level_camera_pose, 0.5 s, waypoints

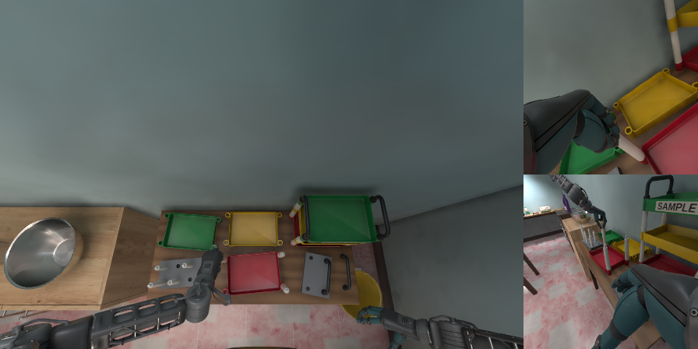R 381 864 -238, -36 78 -50, -71 11 69, 96, tips 15 -12 123, 21 106 124, 4 106 125, -13 107 122. L -166 893 -11, 1 100 2, -1 2 -100, 1, tips 14 -39 125, 24 -54 126, 6 -56 125, -10 -43 56. Base. Head 0 69. Camera 1078, 0 93 36, 100 0 0
R595716190464578450429511569096t500500500i500500500m500500500r500500500 L459723247501600502499502400001t500500500i500500500m500500500r500500500 B500500500 E500500

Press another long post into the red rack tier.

L459723247501600502500502400024t500515499i500484499m500485500r500502504 E499500
